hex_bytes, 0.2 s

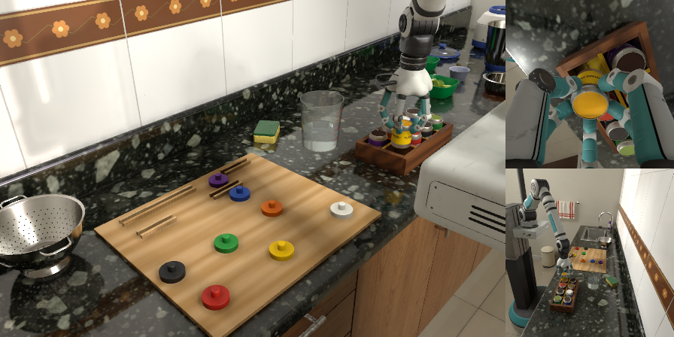R 365 494 1051, 0 100 0, 58 0 82, 42, tips 0 -29 146, 28 -9 146, 18 24 146, -17 24 146, -27 -9 146. Base. Camera 1463, -2 50 86, 100 3 0

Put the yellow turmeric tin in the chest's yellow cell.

7FC7FC88D800800800D338007CD80D8557EE82B8328338247D68408257AA7ED82C800800800
